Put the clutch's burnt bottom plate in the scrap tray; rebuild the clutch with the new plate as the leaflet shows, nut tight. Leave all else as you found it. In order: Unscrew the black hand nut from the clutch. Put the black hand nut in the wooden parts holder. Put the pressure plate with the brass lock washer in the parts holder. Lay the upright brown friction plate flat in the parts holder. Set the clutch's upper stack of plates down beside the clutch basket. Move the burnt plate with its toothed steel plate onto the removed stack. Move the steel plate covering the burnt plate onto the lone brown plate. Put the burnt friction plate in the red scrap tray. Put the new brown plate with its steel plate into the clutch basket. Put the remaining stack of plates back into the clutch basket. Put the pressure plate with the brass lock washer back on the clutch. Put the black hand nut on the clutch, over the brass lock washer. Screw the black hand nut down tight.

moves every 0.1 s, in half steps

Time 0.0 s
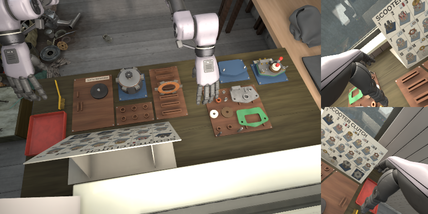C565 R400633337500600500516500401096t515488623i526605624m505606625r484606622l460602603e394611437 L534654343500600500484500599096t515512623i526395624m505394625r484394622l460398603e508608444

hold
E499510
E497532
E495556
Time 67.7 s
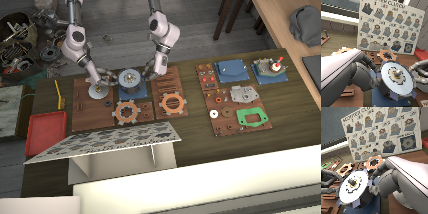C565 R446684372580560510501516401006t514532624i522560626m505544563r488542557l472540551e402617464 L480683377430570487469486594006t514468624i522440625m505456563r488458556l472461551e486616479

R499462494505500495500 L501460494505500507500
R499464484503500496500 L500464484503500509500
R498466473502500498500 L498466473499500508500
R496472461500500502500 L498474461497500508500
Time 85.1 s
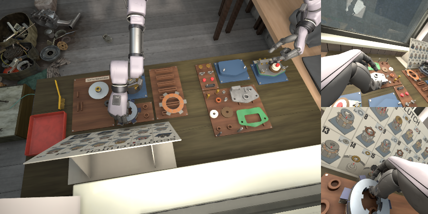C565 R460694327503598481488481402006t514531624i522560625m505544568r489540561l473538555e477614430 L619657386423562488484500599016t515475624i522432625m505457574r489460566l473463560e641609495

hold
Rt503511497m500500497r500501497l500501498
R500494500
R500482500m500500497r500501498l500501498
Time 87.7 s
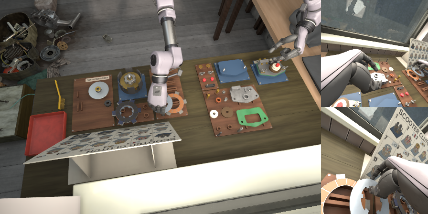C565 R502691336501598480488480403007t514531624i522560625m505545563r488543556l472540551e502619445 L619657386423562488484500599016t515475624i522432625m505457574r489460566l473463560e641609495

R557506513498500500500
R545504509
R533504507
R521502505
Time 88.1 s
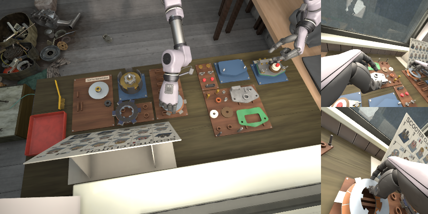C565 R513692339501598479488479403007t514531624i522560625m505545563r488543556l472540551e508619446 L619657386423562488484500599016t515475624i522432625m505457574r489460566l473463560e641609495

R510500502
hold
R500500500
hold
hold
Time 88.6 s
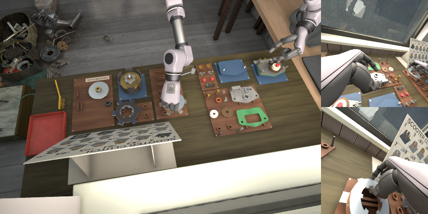C565 R514692339501598479488479403007t514531624i522560625m505545563r488543556l472540551e509619446 L619657386423562488484500599016t515475624i522432625m505457574r489460566l473463560e641609495

hold
R500510500
R500518500500498502500
R500518500
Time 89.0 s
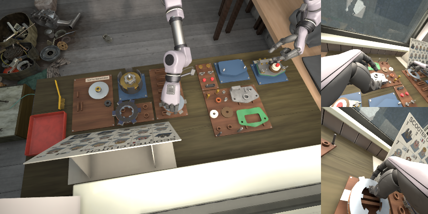C565 R514694339501598479489479403007t514531624i522560625m505545563r488543556l472540551e508619445 L619657386423562488484500599016t515475624i522432625m505457574r489460566l473463560e641609495

R500516500
R500510500
hold
hold
hold
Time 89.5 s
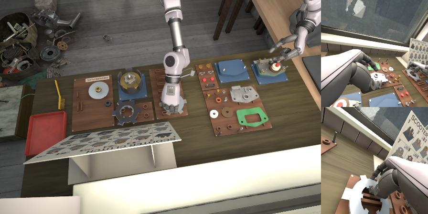C565 R514696339501598479489479403007t514531624i522560625m505545563r488543556l472540551e507619444 L619657386423562488484500599016t515475624i522432625m505457574r489460566l473463560e641609495

Rt502508498i499492498
Rt501502499i500498499
Rt500499500i500501500
hold
hold
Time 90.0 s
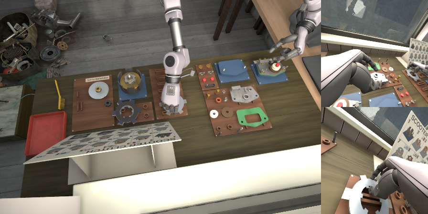C565 R514696339501598479489479403010t514529624i522562625m505545563r488543556l472540551e507619444 L619657386423562488484500599016t515475624i522432625m505457574r489460566l473463560e641609495

Rt500499500i500501500
Rt500497500i500503500
Rt500495500i500506500m500499504r500499503l500499503
Rm500500506r500499505l500499504
Rt500498500i500503500m500500506r500499505l500499505
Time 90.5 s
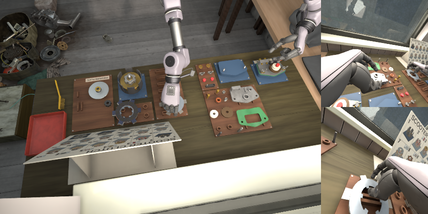C565 R514696339501598479489479403016t514525624i522568626m505544568r488542560l473539554e507619444 L619657386423562488484500599016t515475624i522432625m505457574r489460566l473463560e641609495

R498498500t501499500m500500506r500499506l500499505
R498484500m500499505r500499505
R494470499r500499504
R486468498m500500502l500500501
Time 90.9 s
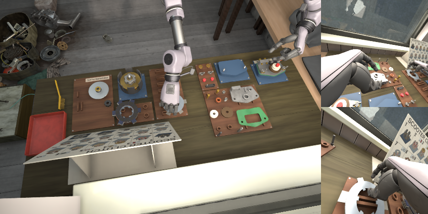C565 R513692339501598478489479403016t515525624i522568625m505543573r489540565l473538559e508619446 L619657386423562488484500599016t515475624i522432625m505457574r489460566l473463560e641609495

R470474495
R443484487
R422494482502500498500
R408498480
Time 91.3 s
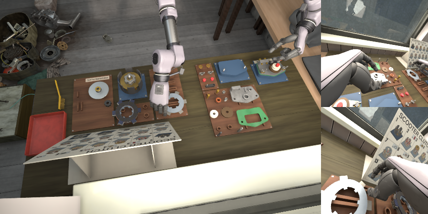C565 R500689336502598479489480403016t515524624i522568625m505544574r489540566l473538559e502619446 L619657386423562488484500599016t515475624i522432625m505457574r489460566l473463560e641609495

R404498479
R404500479502502500500
R406500479
R402500477502500500500
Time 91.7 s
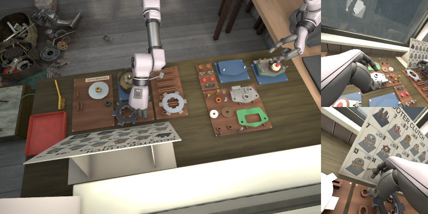C565 R479689331502598480488481403016t515524624i522568625m505544574r489540566l473538559e488618441 L619657386423562488484500599016t515475624i522432625m505457574r489460566l473463560e641609495

R406498479502500500500
R420500483
R437500486502500500500
R457500491
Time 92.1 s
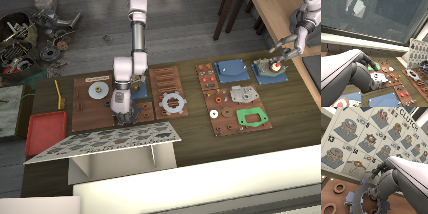C565 R464689328502598482488482402016t515524624i522568625m505544574r489540566l473538559e477616434 L619657386423562488484500599016t515475624i522432625m505457574r489460566l473463560e641609495

R477498494502502500500
R490500498
hold
hold
hold
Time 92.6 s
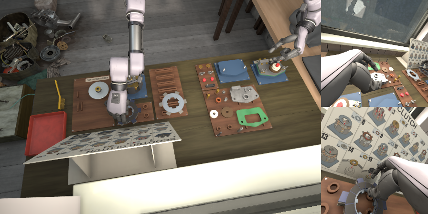C565 R461689327502598482487483402016t515524624i522568625m505544574r489540566l473538559e475615433 L619657386423562488484500599016t515475624i522432625m505457574r489460566l473463560e641609495

hold
R500512500
R500524502
R500526502
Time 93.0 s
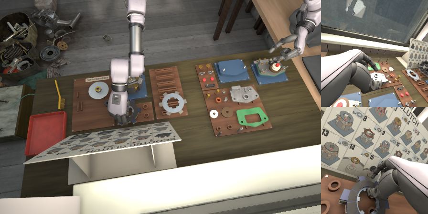C565 R461692328502598482487483402016t515524624i522568625m505544574r489540566l473538559e476615432 L619657386423562488484500599016t515475624i522432625m505457574r489460566l473463560e641609495

R500520500
R500512500
hold
hold
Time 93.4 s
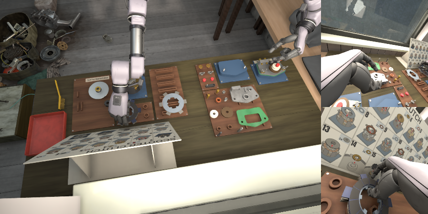C565 R461694328502598482488483402017t515524624i522568625m505544574r489540566l473538559e477615430 L619657386423562488484500599016t515475624i522432625m505457574r489460566l473463560e641609495

hold
Rt500501500i500499500
Rt500504500i500495500
hold
Rt500504500i500495500
Rt500504500i500495500
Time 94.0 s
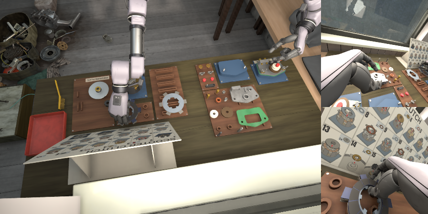C565 R461694328502598482488483402010t515528624i522563626m505544574r489540566l473538559e477615430 L619657386423562488484500599016t515475624i522432625m505457574r489460566l473463560e641609495

Rt500504500i500495500
Rt500504500i499495500
Rt500501500i500498499
R500500500t501505499i500494498m500500499r500500499
Rt501509497i499490496m500500497r500500497l500500497
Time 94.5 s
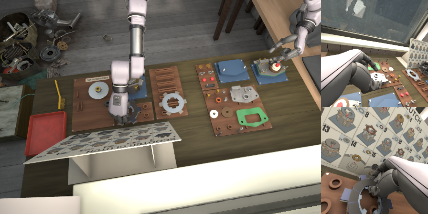C565 R461694328502598482487483402006t515530624i522560626m505544573r489540565l473538559e477615430 L619657386423562488484500599016t515475624i522432625m505457574r489460566l473463560e641609495

Rt501511497i499489496
Rt501512497i499488496m500500497r500500497
Rt502511497i499489496m500500497r500500497l500500498
Rm500500497l500500498
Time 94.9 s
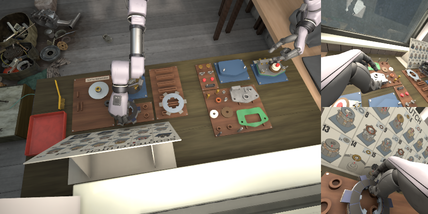C565 R461694328502598482487483402005t514531624i521559625m505544569r489540561l473538555e477615430 L619657386423562488484500599016t515475624i522432625m505457574r489460566l473463560e641609495

Rt503511497m500500497r500500497l500500498
hold
R500498498m500500497r500501497l500501498
R500496498
R501496496m500500497r500501498l500501498
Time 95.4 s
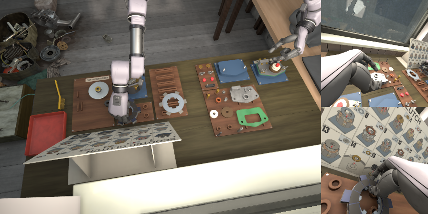C565 R461694327502598482487483402005t514531624i521559625m505544565r488541557l473539553e477615430 L619657386423562488484500599016t515475624i522432625m505457574r489460566l473463560e641609495

R501496496
hold
R500494498m500501499r500501499l500501499
R498484500
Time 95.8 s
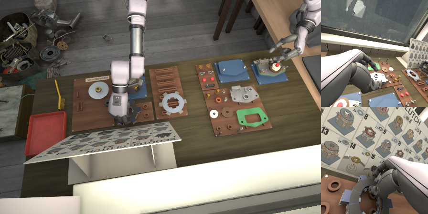C565 R461693327502598482487483402005t514531624i521559625m505544563r488542556l472540551e477614430 L619657386423562488484500599016t515475624i522432625m505457574r489460566l473463560e641609495

R498474500
R500472502
R502474500
R502484500
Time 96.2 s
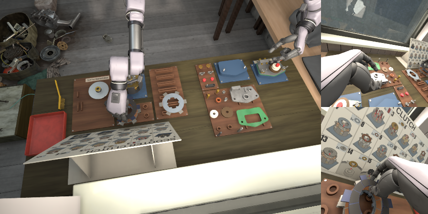C565 R461687327502598482487483402006t514531624i521559625m505545563r488542556l472540551e475615433 L619657386423562488484500599016t515475624i522432625m505457574r489460566l473463560e641609495

R500494500
hold
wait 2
B500499500
B500494500
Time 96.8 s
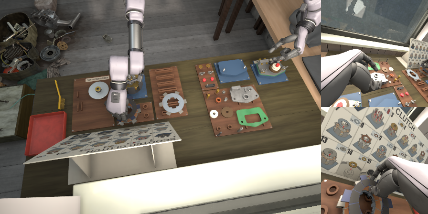C565 R461687327502598482487483402006t514531624i521559625m505545563r488542556l472540551e475615434 L619657386423562488484500599016t515475624i522432625m505457574r489460566l473463560e641609495

B501485500
R496498499500498500500 B502475500
B503464500
B504455500
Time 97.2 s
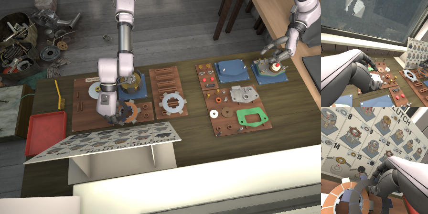C565 R449687324502598482488483402006t514531624i521559625m505545563r488542556l472540551e465615431 L607657383423562488484500599016t515475624i522432625m505457574r489460566l473463560e631609492

B505448500
B505441500
Rt504512497r500501500 B505436499
B506434499
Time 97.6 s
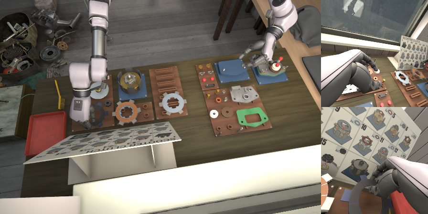C565 R423687318502598482488483402006t515531624i521559625m505545563r488543556l472540551e440615426 L581657377423562488484500599016t515475624i522432625m505457574r489460566l473463560e607609486

B506432500
B506434500
B505437500
B505441500
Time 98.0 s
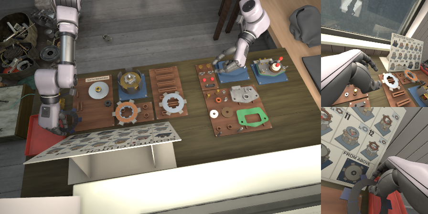C565 R395687311502598482488483402006t515531624i521559625m505545563r488543556l472540551e412615419 L553657370423562488484500599016t515475624i522432625m505457574r489460566l473463560e578609479

B505447500
B504454500
B503461500
B502471500
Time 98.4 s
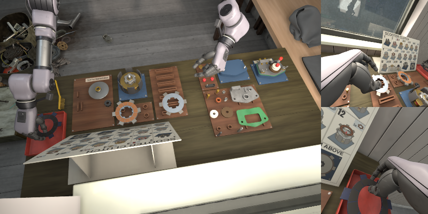C565 R375686306502598482488483402006t515531624i521559625m505545563r488543556l472540551e392615414 L534657365423562488484500599016t515475624i522432625m505457574r489460566l473463560e558609474

B501482500
B501493500
hold
Rt501512497
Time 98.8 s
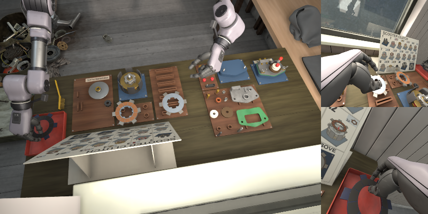C565 R373687306502598482488483402006t515531624i521559625m505545563r488543556l472540551e387615413 L532657364423562488484500599016t515475624i522432625m505457574r489460566l473463560e553609473

hold
hold
hold
hold
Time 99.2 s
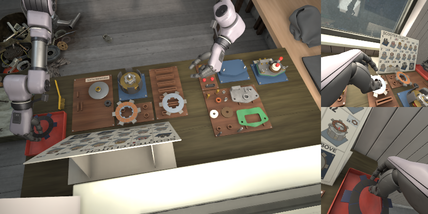C565 R373687306502598482488483402006t514531624i521559625m505545563r488543556l472540551e387615413 L532657364423562488484500599016t515475624i522432625m505457574r489460566l473463560e554609473

R496514497492500499500
R493528495486500500500
R495534495490500500500
R499536496t504512496
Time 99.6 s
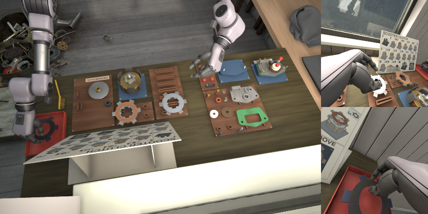C565 R372693305502597476488476404006t514531624i521559625m505545563r488543556l472540551e389615410 L532657364423562488484500599016t515475624i522432625m505457574r489460566l473463560e554609473

R500534498498500500500
R500526500
R498520500
R498516500
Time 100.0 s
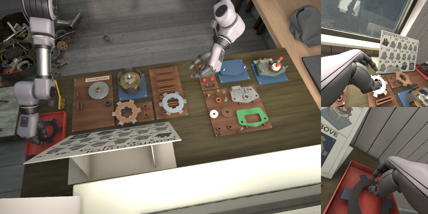C565 R372698304503597475488475404006t515531624i521559625m505545563r488543556l472540551e391614405 L532657364423562488484500599016t515475624i522432625m505457574r489460566l473463560e554609473

R500508500
hold
hold
hold
Rt501506499i500495499
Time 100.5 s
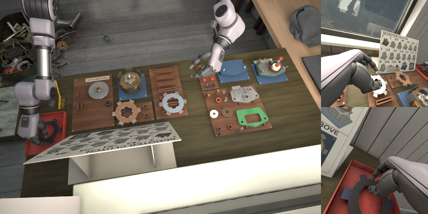C565 R372699304502597475488475404006t515531624i521559625m505545563r488543556l472540551e391613404 L532657364423562488484500599016t515475624i522432625m505457574r489460566l473463560e554609473

R500498500t500499500i500499500
R500496500i500501500
R500494500
R500480500t501500500i500501500
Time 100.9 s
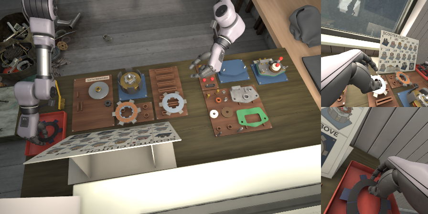C565 R372697304502597475488476404009t515529624i522561626m505545563r488543556l472540551e391614405 L532657364423562488484500599016t515475624i522432625m505457574r489460566l473463560e554609473

R500466500t500499500i500501500
R498452500t500495500i500505500m500500501
R500442500t500494500i501507500m500499505r500498504l500499504
R500446500t500496500m500500506r500499505
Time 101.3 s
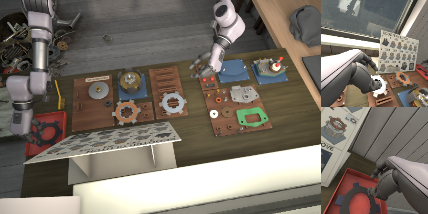C565 R372687304502597475488476404016t515524624i522566626m505544566r488542558l472539553e388615412 L532657364423562488484500599016t515475624i522432625m505457574r489460566l473463560e554609473

R500458500t500499500m500500506r500499505l500499504
R500476500t500501500m500500506r500499505l500499504
Rm500499505r500499505l500499504
Rr500499504l500499503
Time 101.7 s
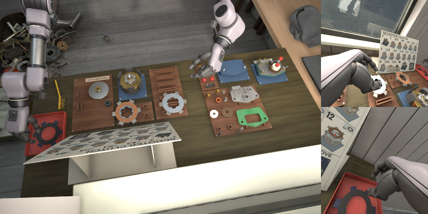C565 R372682305502597475488476404016t515525624i522568626m505544573r489541564l473538558e385615415 L532657364423562488484500599016t515475624i522432625m505457574r489460566l473463560e554609473

hold
Rl500500501 B500501500
B497508500
B492521500
B486534500
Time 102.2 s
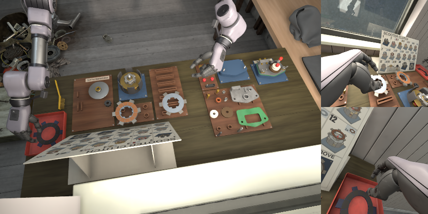C565 R375682306502597475488475404016t515525624i522568626m505543574r489540566l473538559e389615417 L534657366423562488484500599016t515475624i522432625m505457574r489460566l473463560e557609475

B482545500
B480551500
B479554500
B480551500
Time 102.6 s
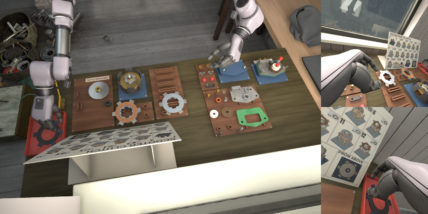C565 R396682318503597475488476404016t515525624i522568626m505543574r489540566l473538559e409615429 L555657378423562488484500599016t515475624i522432625m505457574r489460566l473463560e577609487

B483543500
B487532500
B492519500
hold
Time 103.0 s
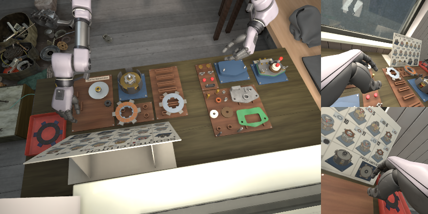C565 R410683327503597475488476404016t515525624i522568626m505543574r489540566l473538559e423615437 L569657386423563488484500599016t515475624i522432625m505457574r489460566l473463560e591609495

hold
hold
hold
hold
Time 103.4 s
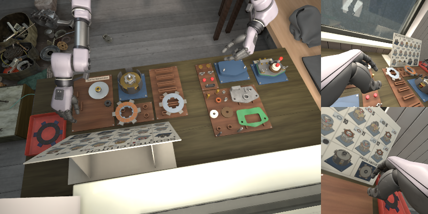C565 R409682326502597475488476404016t515525624i522568626m505543574r489540566l473538559e422615437 L568657386423562488484500599016t515475624i522432625m505457574r489460566l473463560e590609495

hold
R514500502502498498500 L489508490
R531500507503496494500 L477518478502498498500t501497500i500501500l500500499
R553500510505492493500 L459530463505494497500t501492499i500506499m500500498r500500499l500500498
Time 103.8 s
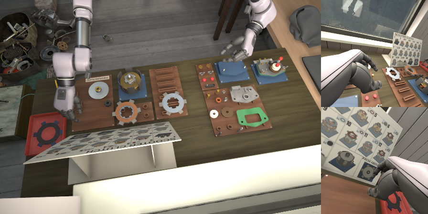C565 R412682327505597476489477403016t515525624i522568626m505543574r489540566l473538559e423615437 L566659384423563488484499599015t515475624i522432625m505457574r489460566l473463560e586611492

R571500513508490489500 L447540453505494495500t500499500i500499500m500500501r500500501l500500499
R587500515510488487500 L440546444505494495500t500503501i500499501m500500501r500500501l500500501
R595502517510486485500 L436550440507492495500l500500501
R598502519510486485500 L435550439507492493500t500502500
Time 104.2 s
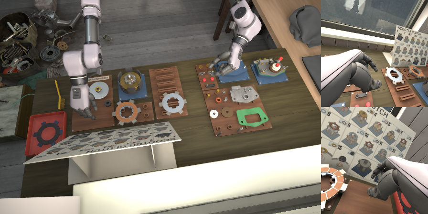C565 R431683330515598483496484401016t515525624i522568626m505543574r489540566l473538559e430617440 L554669372426566487479496598015t515474625i522432626m505457574r489460566l473463559e565619479

R596500519510488485500 L435550439507492493500
R599500517513486484500 L433550439507492493500
R599500517513486484500 L433550439507492493500
R597500517510486485500 L440552444505492493500
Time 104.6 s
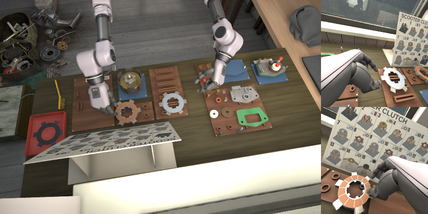C565 R452683335526596493504492400016t515525624i522568626m505543574r489540566l473538559e440619440 L539680359429569486473492596015t515474624i522433626m505457574r489460566l473463559e548619464

R598502519510486485500 L450552454505492495500
R598504519510486485500 L470546471
R596508519511488483500 L486536486
R588516522511500481500 L498522498
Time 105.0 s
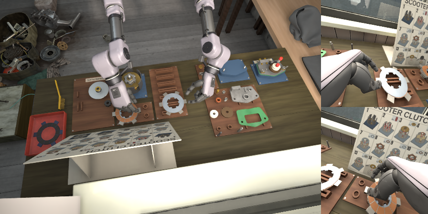C565 R474683339537593504514499401016t515525624i522568626m505543574r489540566l473538559e451619439 L532690352431571485470490595015t515475624i522433626m505457574r489460566l473463559e544617453

R577522524509512479500 L500508502500500498500
R571526525510520477500
R563526524510520477500
R550522520507516483500
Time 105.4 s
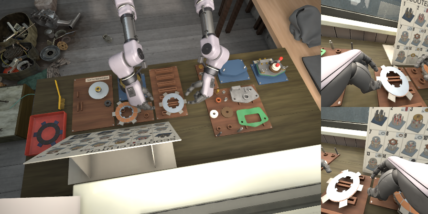C565 R490688344552585505502505400016t515525624i522568626m505543574r489540566l473538559e460618442 L532691352432572486470490595015t515475624i522433626m505457574r489460566l473463559e544617453

R532516513504512488500
R515508506503506494500
hold
hold
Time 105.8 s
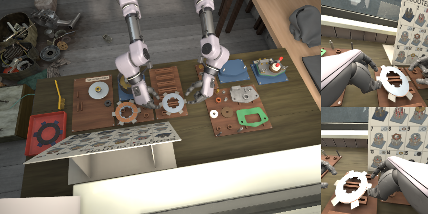C565 R495690346557582504497507400016t515525624i522568626m505543574r489540566l473538559e462618443 L532691352432572486470490595015t515475624i522433626m505457574r489460566l473463559e544617453

hold
hold
hold
L498500498
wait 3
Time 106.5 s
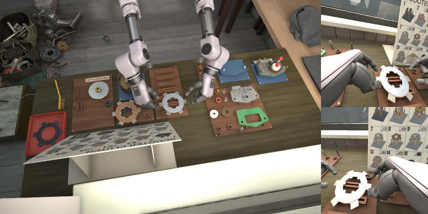C565 R495690346557582504497507400016t515525624i522568626m505543574r489540566l473538559e462618443 L532691352432572486470490595015t515475624i522433626m505457574r489460566l473463559e544617453

R502514500500502500500 L496514499500500498500
R506528501 L492528499501500496500
R508532503500500502500 L492532499501500496500
R508528503499500504500 L494528501501500496500
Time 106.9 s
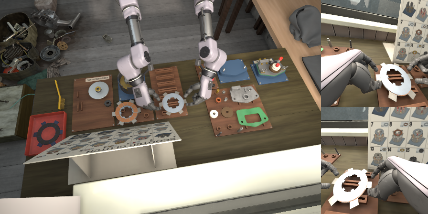C565 R496695346556583504497507400016t515525624i522568626m505543574r489540566l473538559e463617441 L531695351433573486470491595015t515475624i522433626m505457574r489460566l473463559e544616450

R504516501 L496516501
hold
L500500500
R500500502
